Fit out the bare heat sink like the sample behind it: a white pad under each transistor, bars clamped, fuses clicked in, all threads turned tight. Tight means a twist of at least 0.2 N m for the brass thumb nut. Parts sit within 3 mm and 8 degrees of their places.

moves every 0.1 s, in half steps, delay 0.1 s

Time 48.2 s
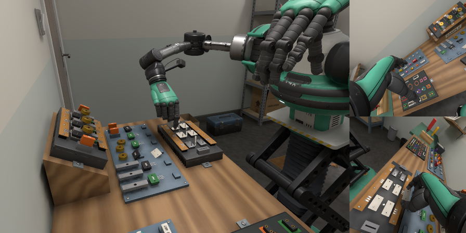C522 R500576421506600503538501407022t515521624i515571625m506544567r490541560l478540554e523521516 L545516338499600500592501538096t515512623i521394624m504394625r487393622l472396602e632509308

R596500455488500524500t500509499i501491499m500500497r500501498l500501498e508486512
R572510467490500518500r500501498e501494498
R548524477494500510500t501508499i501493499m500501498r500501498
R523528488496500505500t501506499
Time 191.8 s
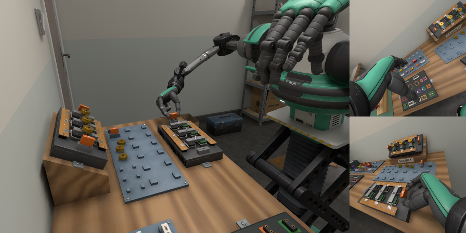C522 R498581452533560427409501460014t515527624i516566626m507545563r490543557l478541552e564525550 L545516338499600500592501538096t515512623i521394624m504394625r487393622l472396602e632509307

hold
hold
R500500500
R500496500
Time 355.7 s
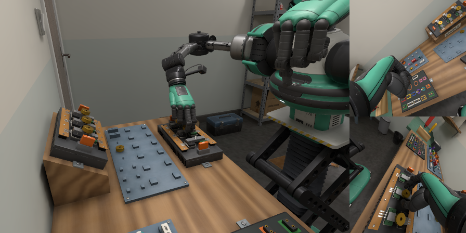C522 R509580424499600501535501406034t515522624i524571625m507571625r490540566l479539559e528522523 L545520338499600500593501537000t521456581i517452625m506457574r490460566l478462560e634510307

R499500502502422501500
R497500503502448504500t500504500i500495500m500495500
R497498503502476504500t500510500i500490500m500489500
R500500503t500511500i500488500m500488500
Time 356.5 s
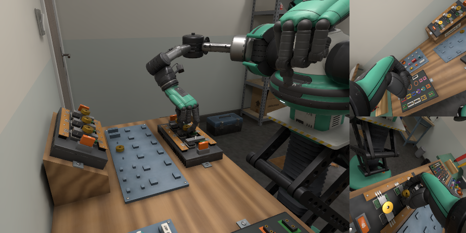C522 R509580424498600501581502442020t515531625i524566626m506566626r490540566l479539559e521523511 L545520337499600500593501537000t521456581i517452625m506457574r490460566l478462560e634510307

Rt503525489i497484494m500485493r500500497l501500497
R499500502500514500500t503526489i497483494m500485493r500500497
R500500503500544500500r500500497l501501498e517492535
R500498503502570501500r500500497l500500498
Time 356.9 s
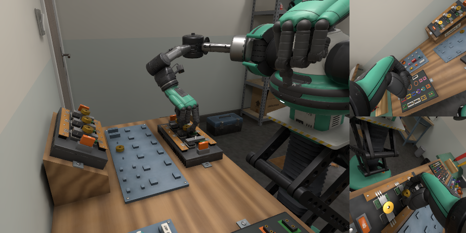C522 R509580424498600501579502439017t515533623i523564625m506564625r490540562l479539556e521524511 L545520337499600500593501537000t521456581i517452625m506457574r490460566l478462560e634510307

R500498503502580501500i498485495r500500497l500500498
R499500502499582502500
R499500502499582502500t511525489m499482492r500501497l500501498e536488551
R497498500499584502500t515525489m498481492l500501498
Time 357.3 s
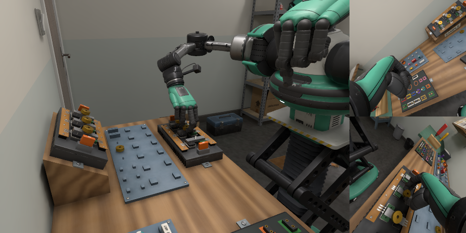C522 R510580424498600503539504408016t507533622i524562624m507567625r490540559l479540554e527522522 L545520338499600500593501537000t521456581i517452625m506457574r490460566l478462560e634511307

R497498500499584502500
R502498501497568500500t518524490i496486495m498483493r499501499l500501499
R500498503499538502500t519526489l500501499
hold
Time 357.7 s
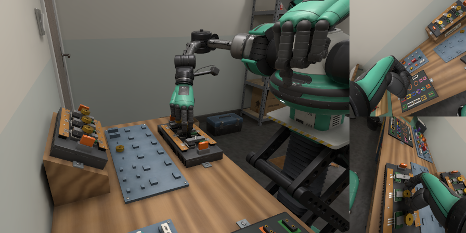C522 R510580424499600503486502401016t507533622i524561624m507566625r490541557l478541552e532520528 L545520337499600500593501537000t521456581i517452625m506457574r490460566l478462560e634510307

Rt518526489r500502499
hold
Rt509515495i498492497m501491496r500501500
Rt499502500i500499500m500499500r500499500
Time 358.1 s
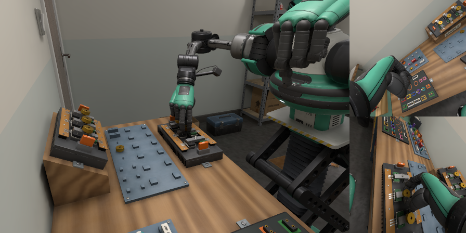C522 R509580424499600503480502402016t511533623i525563625m505564625r490543556l478542551e533520529 L545520337499600500593501537000t521456581i517452625m506457574r490460566l478462560e634510307

Rt498500500i499500500m500501500
Rt498499500i499501500m500502500r500499500
Rt500498500i499502500m500502500
Rm500502500
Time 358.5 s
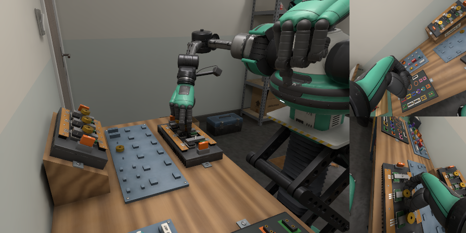C522 R509580424499600503480502402020t509531623i525566625m505567625r490542556l478542551e533520529 L545520337499600500593501537000t521456581i517452625m506457574r490460566l478462560e634510307

Rt502492501i500506500m500507500r500500503l500499501
Rt504492501i499507500m501508500r500499504l501498505
Rt504493501m501507500r500501505l500499504
Rt503497501i499501500m501503500r500499505
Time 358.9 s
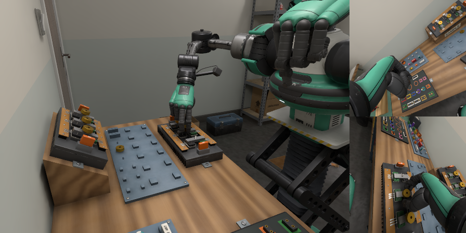C522 R509580424499600503479502402034t512524624i524572626m505574625r490541559l478540554e533520529 L545520337499600500593501537000t521456581i517452625m506457574r490460566l478462560e634510307

Ri500499500m501498500r500499504l500500502
Rt502500500m500497500r500498503
Rt501500500m500497500r500500502
Rr500500502l500500502
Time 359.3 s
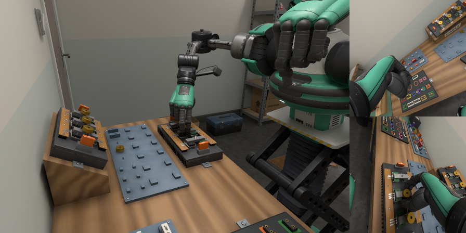C522 R509580424499600503479502402035t515522624i524572625m506573625r490540565l478540557e533520529 L545520337499600500593501537000t521456581i517452625m506457574r490460566l478462560e634510307

hold
R500498500498492499500t500501500i500499500m500499500
R498498499496470499500l501500501
R497498497496446499500m500499500l501499501
R498500496497426500500
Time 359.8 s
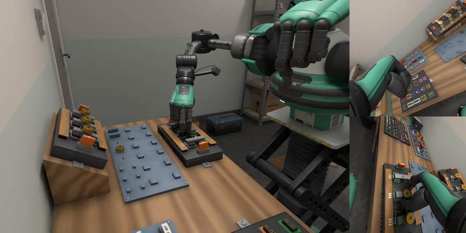C522 R509580424499600502488502401034t515522624i524571625m506572625r490540566l478540559e532520529 L545520337499600500593501537000t521456581i517452625m506457574r490460566l478462560e634510307

R498500499499412502500e468504457
R498500499500402500500
R498498499500402500500
R500500500502416501500e463504435
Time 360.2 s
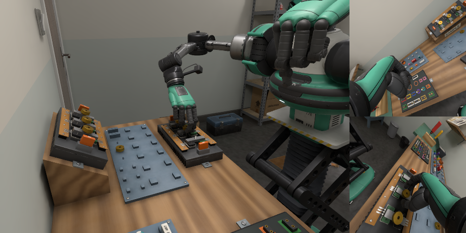C522 R509580424499600501547501412033t515523624i524571625m506571625r490540566l479539559e526522521 L545520338499600500593501537000t521456581i517452625m506457574r490460566l478462560e634510307

R497500503503440503500t500503500i500496500m500497500
R497500503503468503500t500509500i500491500m500491500
Rt500512500i500488500m500488500
Rt500502500i500498500m500500499
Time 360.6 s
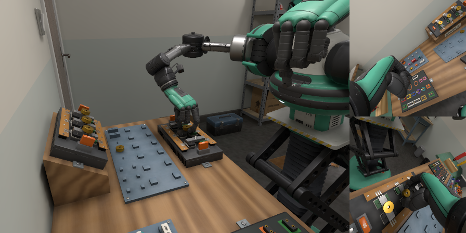C522 R509580424498600501581502441027t515526624i524568626m506568626r490540566l479539559e521523511 L545520337499600500593501537000t521456581i517452625m506457574r490460566l478462560e634510307

Rt501505498i499497498m500498498r500501499l500500499
Rt503518492i498492496m500493495r500500497l500500498
Rt504529487i497485494m499486493l501500497
Rt503526489m499486494r500500497
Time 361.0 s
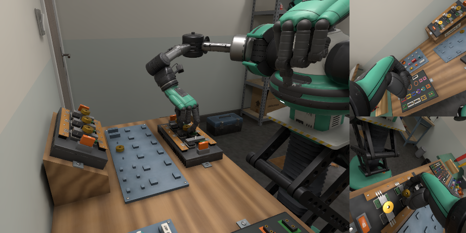C522 R509580424498600502581502442019t515532623i524566625m506566625r490540565l479539558e521523510 L545520337499600500593501537000t521456581i517452625m506457574r490460566l478462560e634510307

R500498500500508500500t503527489i497482495m500484494r500500497l501501497
R500498500500536500500r500500497
R500500503499564502500r500500497l500500498
R500500503500578503500t504528488i498484494r500500497l500500498e533488560
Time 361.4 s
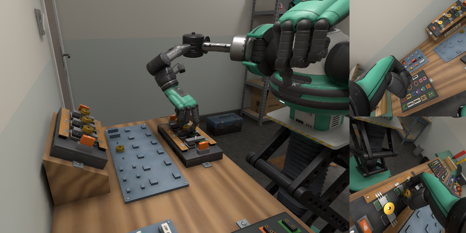C522 R509580424499600502575502434018t515532623i524564625m506565625r490540561l479540555e522523513 L545520337499600500593501537000t521456581i517452625m506457574r490460566l478462560e634510307

R500500503500580503500
R499500502500580500500
R499498502500582500500t512527489m498483493r500501498l500501498
R499498502499582502500
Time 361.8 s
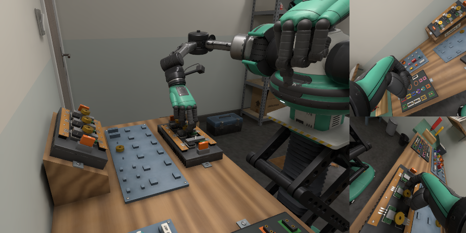C522 R510581424499600503522503403015t506534622i525561624m508567625r491540558l479540553e530521526 L545520337499600500593501537000t521456581i517452625m506457574r490460566l478462560e634510307

R497498500499576502500t518526489i497489496m498481491e521488525
R497498500499548502500t520526489r499501499l500501499
Rt521526489i496487495m498481491
hold
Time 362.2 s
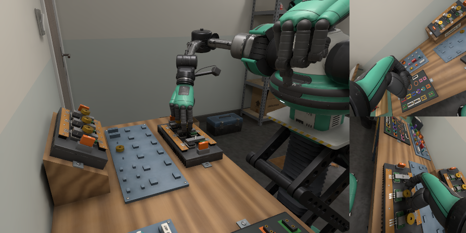C522 R510580424499600503482502402014t504535622i525561624m509566625r490541557l479541551e532519528 L545520337499600500593501537000t521456581i517452625m506457574r490460566l478462560e634510307

Rt523527488r500502499
Rt517519493i497491497m498486494r500501500
Rt505506499i499497499m499496499
Rt500499500i501500500m500501500r500499500
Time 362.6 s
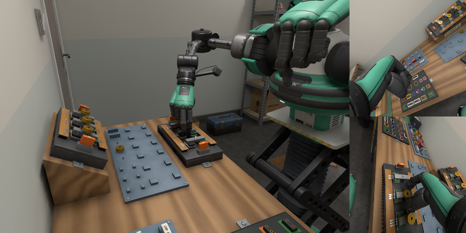C522 R510580424499600502481502402014t504535622i524562624m508566625r490542556l478541551e532519529 L545520337499600500593501537000t521456581i517452625m506457574r490460566l478462560e634510307

Ri500501500m500502500r500499500
Rt501498500i500501500m500502500
Rt501497500i499502500m500502500
Rt503491501i500506500m500505500r500499502l500499501
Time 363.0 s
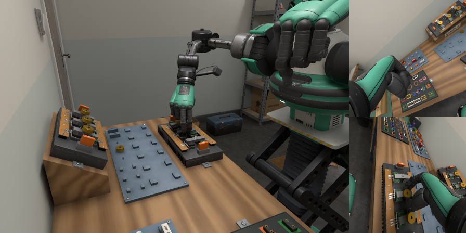C522 R510580424499600503480502402019t503533622i525565625m508569626r490541556l478541551e533519529 L545520337499600500593501537000t521456581i517452625m506457574r490460566l478462560e634510307

Rt507490502i499508500m499505500r500498503l500498505
Rt508492502i499509500m499503499r500499506l500499504
Rt507496501i499503500m498499499r500500504l500499503
Rt505498501i499499500m499498500r500500503l501499504
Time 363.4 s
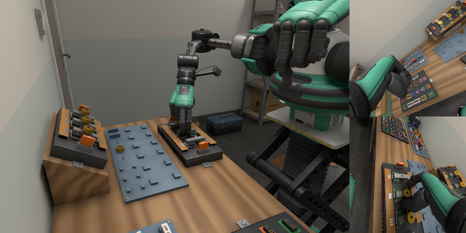C522 R509580424499600503479503402035t510524623i525573625m508574626r490540560l478540554e533519529 L545520337499600500593501537000t521456581i517452625m506457574r490460566l478462560e634510307

Rr500500502l501499504
Rr500500502l501500504
Rr500500502l500500502
Rr500500502
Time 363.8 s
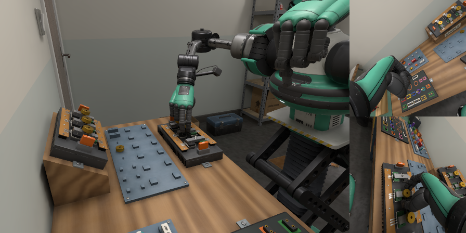C522 R509580424499600503479503402035t514522624i524572625m507572626r490540564l479539559e533519529 L545520337499600500593501537000t521456581i517452625m506457574r490460566l478462560e634510307

R500494500t501499500i500501500m500501500
R500480500r500501501
R491468498500496500500
R459468489497482503500
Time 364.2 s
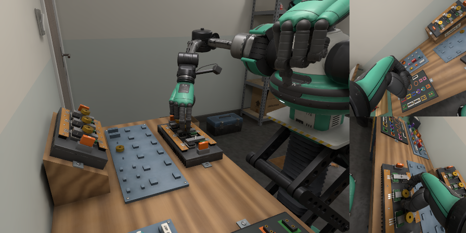C522 R509578424499600503480503402037t515521624i524573625m507573626r490540565l478539560e533519529 L545520337499600500593501537000t521456581i517452625m506457574r490460566l478462560e634510307

R425474481496468505500
R400486476495460506500
R390496472495454509500e456506434
R387500470495452512500e454512422
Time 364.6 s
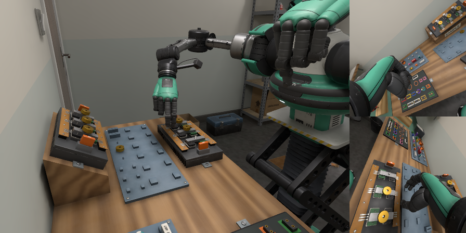C522 R493573420496600500503500400037t515521624i524573625m507573626r490541566l478539560e528518522 L545520337499600500593501537000t521456581i517452625m506457574r490460566l478462560e634510307

R387498470495452512500e455514410
R390500472497452510500e457518393
R391502474497456513500e463518382
R407520477498464512500
